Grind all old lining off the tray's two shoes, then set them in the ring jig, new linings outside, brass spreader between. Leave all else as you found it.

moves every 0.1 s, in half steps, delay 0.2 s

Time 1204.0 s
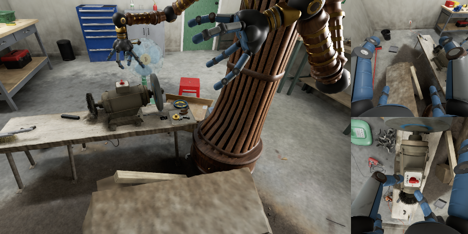C537 R419612554498600501457500410059t500460679i646500658m500539679r354500658e496543621 L523543386413550503464434566195t500610679i610500679m500390679r390500679e660576407

R564448589508548499500t500482500m500519500
R566454595509552501500t500482500m500519500e582514556
R565454598510554503500t500482500m500519500e586516550
R565454598510556503500t500482500m500519500
R564454596510556505500t500484500m500518500
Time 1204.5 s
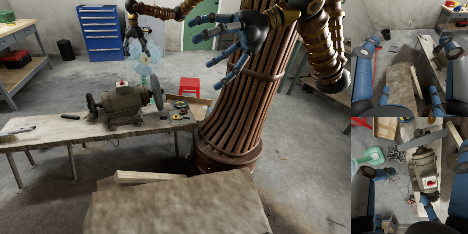C537 R436597578497600508423502436115t500432679i646500658m500567679r354500658e516545636 L523543386413550503464434566195t500610679i610500679m500390679r390500679e660576407

R564456596508554505500
R565456598509554507500
R565454598509554507500e588492538
R564454596510554509500e587470547
R565454598510554509500e591456552
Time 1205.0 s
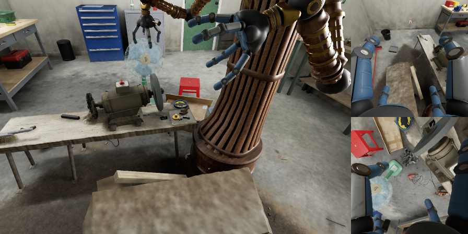C537 R453584605495599516402498482149t500416679i646500658m500584679r354500658e539547646 L523543386413550503464434566195t500610679i610500679m500390679r390500679e660576407

R565454598508554510500e595456546
R564454596507554512500e596460537
R564454596507554514500e599466528
R564454594507552514500e599470520
R557456588507548514500e589476510
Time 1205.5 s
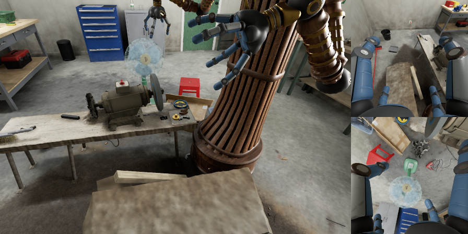C537 R471571633494596526407485532149t500416679i646500658m500585679r354500658e563537656 L523543386413550503464434566195t500610679i610500679m500390679r390500679e660576407

R536474553505530509500e559486504
R512492515
hold
R496502495
hold
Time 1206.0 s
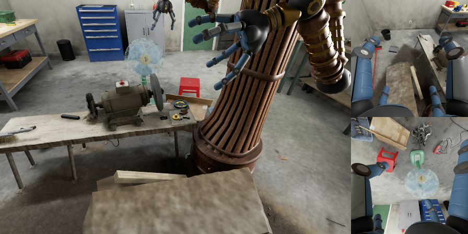C537 R479565646493595530418478552149t500416679i646500658m500585679r354500658e574533658 L523543386413550503464434566195t500610679i610500679m500390679r390500679e660576407

hold
hold
hold
R499500496
hold
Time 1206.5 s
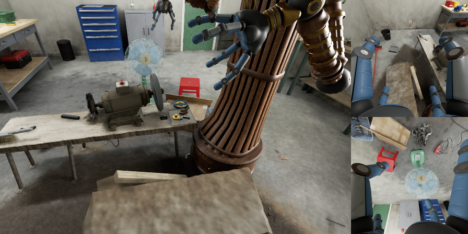C537 R479565646494595530418478552149t500416679i646500658m500585679r354500658e574533658 L523543386413550503464434566195t500610679i610500679m500390679r390500679e660576407

hold
hold
hold
hold
hold
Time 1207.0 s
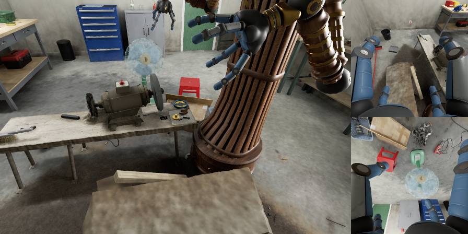C537 R479565646494595530417478552149t500416679i646500658m500585679r354500658e574533658 L523543386413550503464434566195t500610679i610500679m500390679r390500679e660576407

hold
hold
hold
hold
hold
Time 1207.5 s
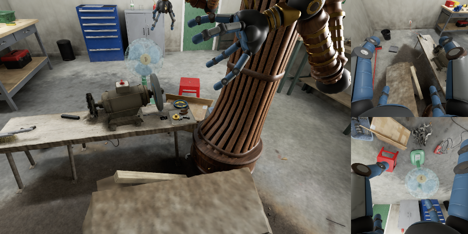C537 R479565646494595530417478552149t500416679i646500658m500585679r354500658e574533658 L523543386413550503464434566195t500610679i610500679m500390679r390500679e660576407

hold
hold
hold
hold
hold
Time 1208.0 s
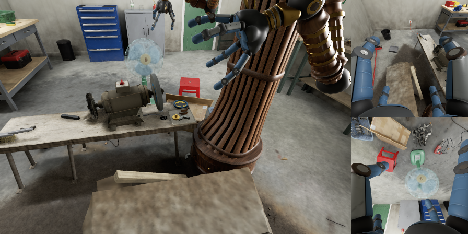C537 R479565646494595530417478552149t500416679i646500658m500585679r354500658e574533658 L523543386413550503464434566195t500610679i610500679m500390679r390500679e660576407

hold
hold
hold
hold
hold
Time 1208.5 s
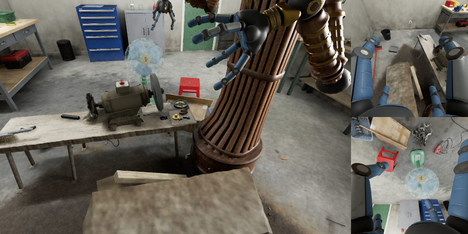C537 R479565646494595530417478552149t500416679i646500658m500585679r354500658e574533658 L523543386413550503464434566195t500610679i610500679m500390679r390500679e660576407

hold
hold
hold
hold
hold
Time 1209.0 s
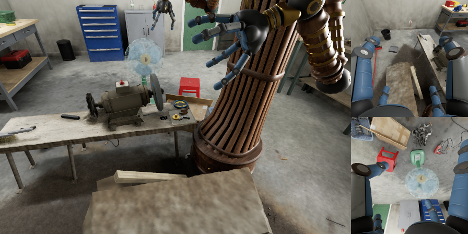C537 R479565646494595530417478552149t500416679i646500658m500585679r354500658e574533658 L523543386413550503464434566195t500610679i610500679m500390679r390500679e660576407

hold
hold
hold
hold
hold
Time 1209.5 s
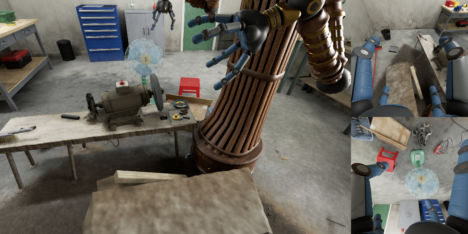C537 R479565646494595530417478552149t500416679i646500658m500585679r354500658e574533658 L523543386413550503464434566195t500610679i610500679m500390679r390500679e660576407

hold
hold
hold
hold
hold
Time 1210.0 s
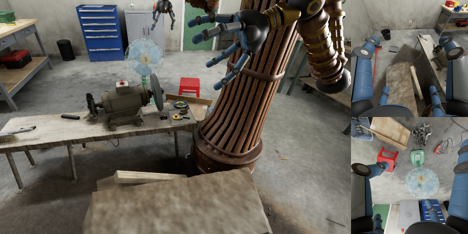C537 R479565646494595530417478552149t500416679i646500658m500585679r354500658e574533658 L523543386413550503464434566195t500610679i610500679m500390679r390500679e660576407

hold
hold
hold
hold
hold
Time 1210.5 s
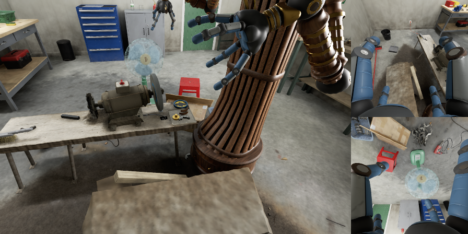C537 R479565646494595530417478552149t500416679i646500658m500585679r354500658e574533658 L523543386413550503464434566195t500610679i610500679m500390679r390500679e660576407

hold
hold
hold
hold
hold
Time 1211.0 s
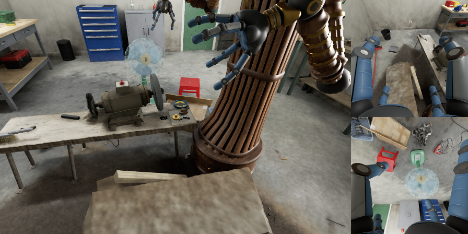C537 R479565646494595530417478552149t500416679i646500658m500585679r354500658e574533658 L523543386413550503464434566195t500610679i610500679m500390679r390500679e660576407

hold
R446502473497482497500
R391504452496466495500
R367506444497460497500
R370506445497458499500
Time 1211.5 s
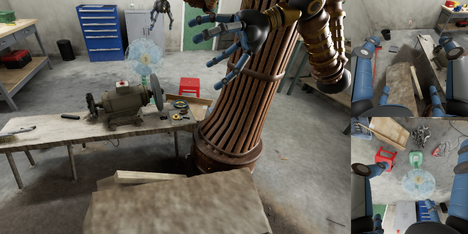C537 R468565641492596527411481541149t500416679i646500658m500585679r354500658e563531659 L524543386413550503464434566195t500610679i610500679m500390679r390500679e660576407

R373504444496458499500e401506480
R375502443496458501500e402512471
R373504444499458503500e406516464
R371504444499458503500e408508463
R371506444499458503500e411516454
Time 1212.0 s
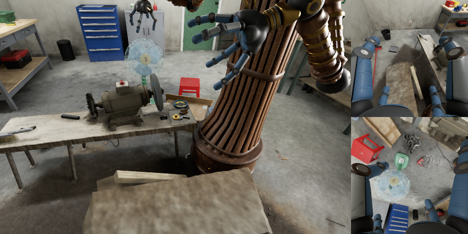C537 R433566627485597520401484505149t500416679i646500658m500585679r354500658e532530654 L523543386413550503464434566195t500610679i610500679m500390679r390500679e660576407

R380504450499460504500e420508456
R425504468501474504500e458502477
R474500488
hold
hold
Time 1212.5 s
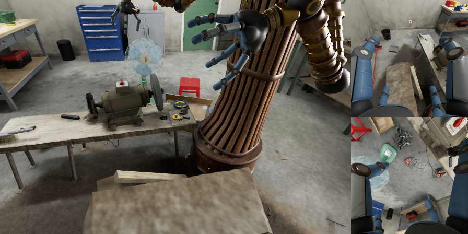C537 R409567617480597514404484478149t500416679i646500658m500585679r354500658e513530645 L523543386413550503464434566195t500610679i610500679m500390679r390500679e660576407

hold
hold
hold
hold
hold
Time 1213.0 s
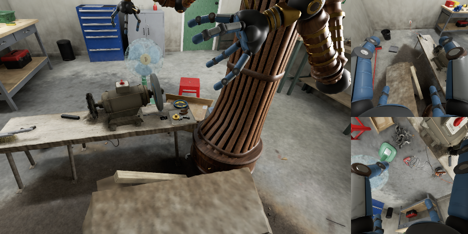C537 R409567617479597514404483479149t500416679i646500658m500585679r354500658e514530645 L523543386413550503464434566195t500610679i610500679m500390679r390500679e660576407

hold
hold
hold
hold
hold
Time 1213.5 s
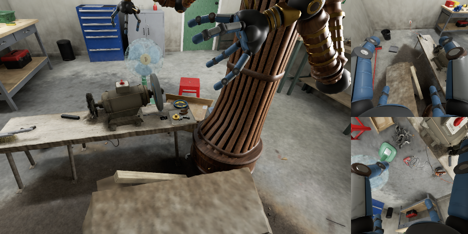C537 R409567617479597514404482479149t500416679i646500658m500585679r354500658e514530645 L523543386413550503464434566195t500610679i610500679m500390679r390500679e660576407

hold
hold
hold
hold
hold
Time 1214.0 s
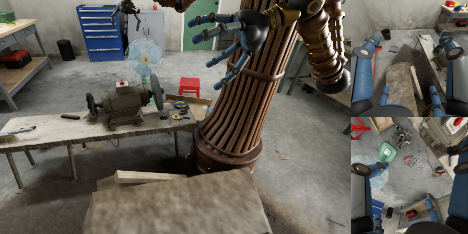C537 R409567617479597514404482479149t500416679i646500658m500585679r354500658e514530645 L523543386413550503464434566195t500610679i610500679m500390679r390500679e660576407

hold
hold
hold
hold
hold
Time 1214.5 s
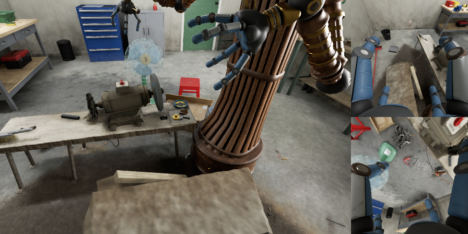C537 R409567617479597514404482479149t500416679i646500658m500585679r354500658e514530645 L523543386413550503464434566195t500610679i610500679m500390679r390500679e660576407

hold
hold
hold
hold
hold
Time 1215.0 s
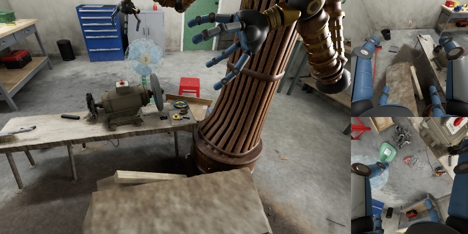C537 R409567617479597514404482479149t500416679i646500658m500585679r354500658e514530645 L523543386413550503464434566195t500610679i610500679m500390679r390500679e660576407

hold
hold
hold
hold
hold
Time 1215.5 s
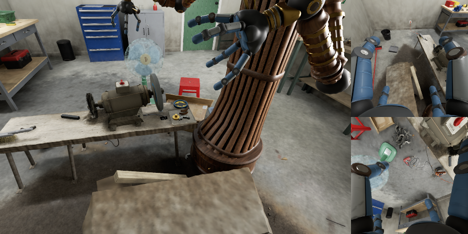C537 R409567617479597514404482479149t500416679i646500658m500585679r354500658e514530645 L523543386413550503464434566195t500610679i610500679m500390679r390500679e660576407

hold
R546506522498514501500
R592508548496528499500
R613508559496534499500
R614508557497534497500
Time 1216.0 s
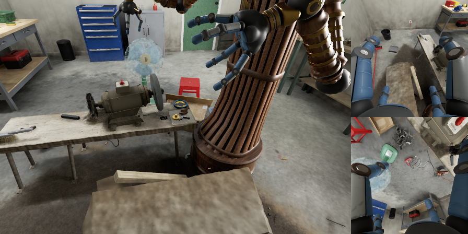C537 R419568622480597515402482489149t500416679i646500658m500585679r354500658e523534648 L523543386413550503464434566195t500610679i610500679m500390679r390500679e660576407

R611510554496534495500e599540509
R607510555497534497500e599540503
R608510557499534496500e600536500
R610510558499534496500e605512509
R612508557499534496500e612494515
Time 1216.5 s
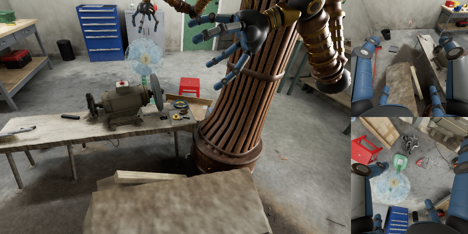C537 R449570638486597517404483520149t500416679i646500658m500585679r354500658e549544650 L523543386413550503464434566195t500610679i610500679m500390679r390500679e660576407

R612508557499534496500e608500505
R612508557499534496500e603512490
R610508556499534496500e603508486
R610508556501534497500e603498486
R610510558501534497500e602498482
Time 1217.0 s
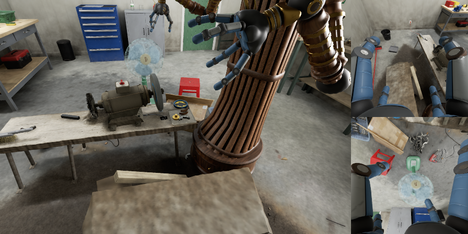C537 R479572655493598519414484549149t500416679i646500658m500585679r354500658e577546649 L523543386413550503464434566195t500610679i610500679m500390679r390500679e660576407

R610508558501534497500e598498477
R610508556501534497500e592498471
R610508556501534497500e586500467
R601508551501532497500
R561504529501520497500
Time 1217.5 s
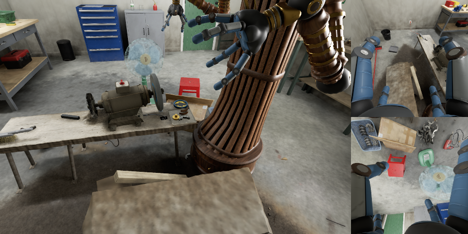C537 R510574671500598521434484574149t500416679i646500658m500585679r354500658e604547642 L523543386413550503464434566195t500610679i610500679m500390679r390500679e660576407

R520502508
hold
hold
hold
hold
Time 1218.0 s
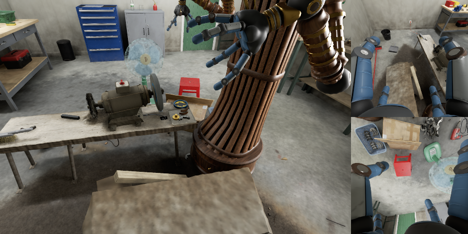C537 R518575675503598521441484579149t500416679i646500658m500585679r354500658e609547639 L523543386413550503464434566195t500610679i610500679m500390679r390500679e660576407

hold
hold
hold
hold
R499500496
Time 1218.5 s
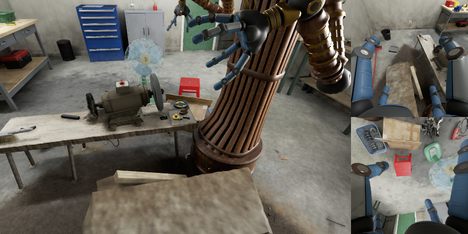C537 R518575675503598521441484579149t500416679i646500658m500585679r354500658e609547639 L523543386413550503464434566195t500610679i610500679m500390679r390500679e660576407

hold
hold
hold
hold
hold
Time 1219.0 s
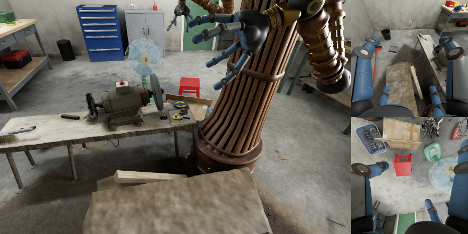C537 R518575675503598521441484579149t500416679i646500658m500585679r354500658e609547639 L523543386413550503464434566195t500610679i610500679m500390679r390500679e660576407

hold
hold
hold
hold
hold
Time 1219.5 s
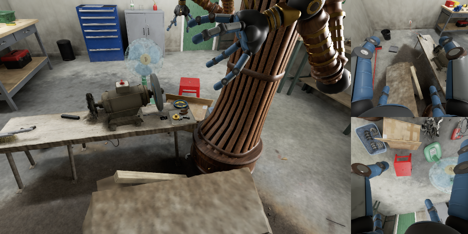C537 R518575675503598521441484579149t500416679i646500658m500585679r354500658e609547639 L523543386413550503464434566195t500610679i610500679m500390679r390500679e660576407

hold
hold
hold
hold
hold
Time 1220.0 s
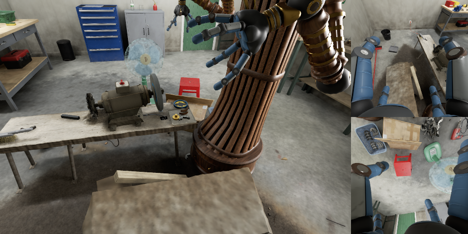C537 R518575675503598521441484579149t500416679i646500658m500585679r354500658e609547639 L523543386413550503464434566195t500610679i610500679m500390679r390500679e660576407

hold
hold
hold
hold
hold
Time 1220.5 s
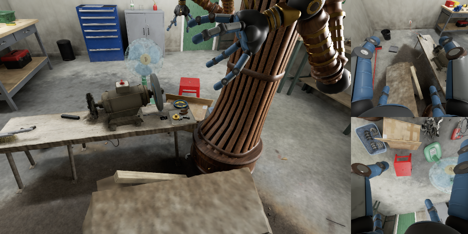C537 R518575675503598521441484579149t500416679i646500658m500585679r354500658e609547639 L523543386413550503464434566195t500610679i610500679m500390679r390500679e660576407

hold
hold
hold
hold
hold
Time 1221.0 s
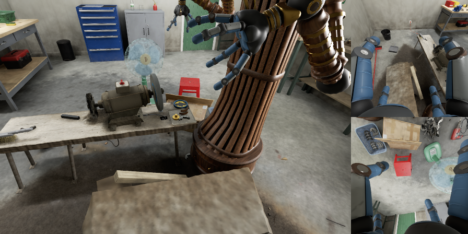C537 R518575675503598521441484579149t500416679i646500658m500585679r354500658e609547639 L523543386413550503464434566195t500610679i610500679m500390679r390500679e660576407

hold
hold
hold
hold
hold
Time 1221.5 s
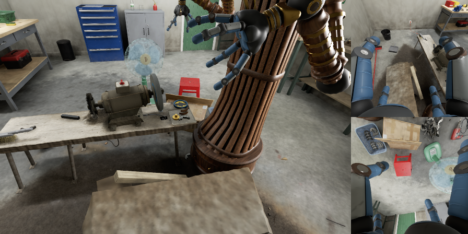C537 R518575675503598521441484579149t500416679i646500658m500585679r354500658e609547639 L523543386413550503464434566195t500610679i610500679m500390679r390500679e660576407

hold
hold
hold
hold
hold
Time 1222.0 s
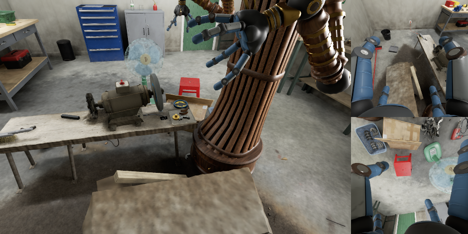C537 R518575675503598521441484579149t500416679i646500658m500585679r354500658e609547639 L523543386413550503464434566195t500610679i610500679m500390679r390500679e660576407

hold
hold
hold
R472528487496468495500
R444554475492438490500
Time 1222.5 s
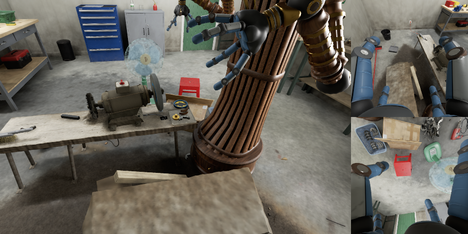C537 R518575675503598521441484579149t500416679i646500658m500585679r354500658e609547639 L523543386413550503464434566195t500610679i610500679m500390679r390500679e660576407

R434566471491426486500
R435566473491424488500
R437564472492426490500
R436564470491426493500
R437564472491426493500e453510511
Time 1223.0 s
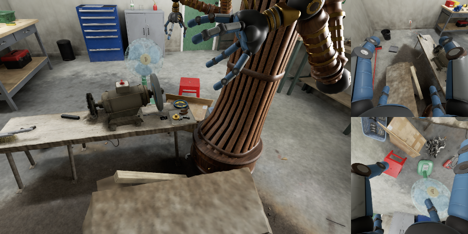C537 R501592669502599515404498526149t500416679i646500658m500585679r354500658e601541647 L523543386413550503464434566195t500610679i610500679m500390679r390500679e660576407

R437564472492424495500e448522502
R434564471490424495500e448520502
R435564473490426497500e444522499
R434566471491426499500e445516501
R436566470494426500500e444526493
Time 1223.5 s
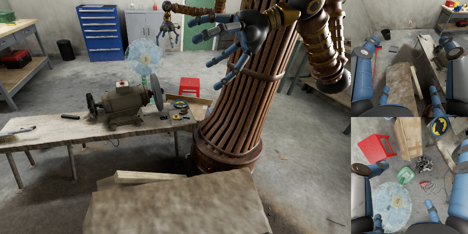C537 R484609662501600506410504456149t500416679i646500658m500585679r354500658e586545649 L523543386413550503464434566195t500610679i610500679m500390679r390500679e660576407

R437564472494426500500e442520493
R441560472494430500500e442516493
R462536484496458501500e466512493
R487512492499486503500
R499498498
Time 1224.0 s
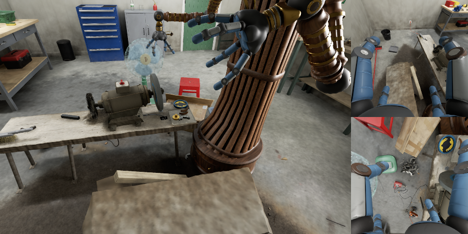C537 R469625655501600499452500412149t500416679i646500658m500585679r354500658e572549648 L523543386413550503464434566195t500610679i610500679m500390679r390500679e660576407

hold
hold
hold
R497502497
hold
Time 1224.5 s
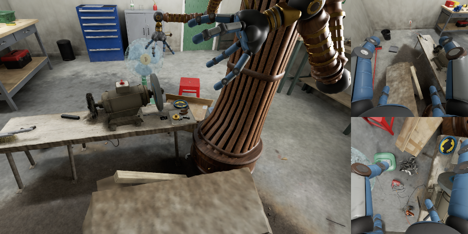C537 R469625655500600499453499412149t500416679i646500658m500585679r354500658e572549648 L523543386413550503464434566195t500610679i610500679m500390679r390500679e660576407

hold
hold
R511494443500502500500
R524488389500504500500
R528484365502504499500
R528484366502504499500
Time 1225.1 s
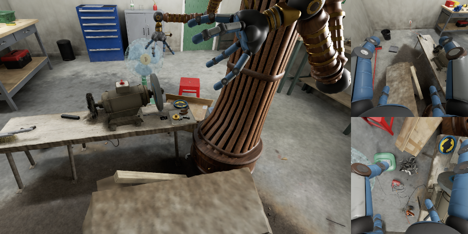C537 R471623644499600499451499413149t500416679i646500658m500585679r354500658e575552645 L523543386413550503464434566195t500610679i610500679m500390679r390500679e660576407

R528486366499504498500
R526486367497504499500
R526486367499504498500
R528484366499504498500e487510492
R528484366499504498500e478504499
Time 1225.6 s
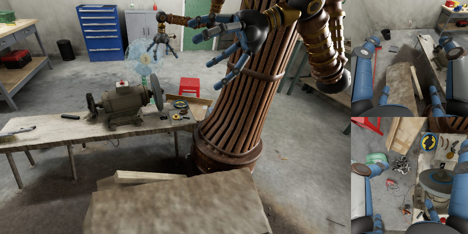C537 R477619613499600500448500415149t500416679i646500658m500585679r354500658e577561637 L523543386413550503464434566195t500610679i610500679m500390679r390500679e660576407

R528486366e463494509
R526486365497502499500e450492509
R528486366497504499500e440496505
R528486366499504498500e444518480
R529486368499504498500e449540453
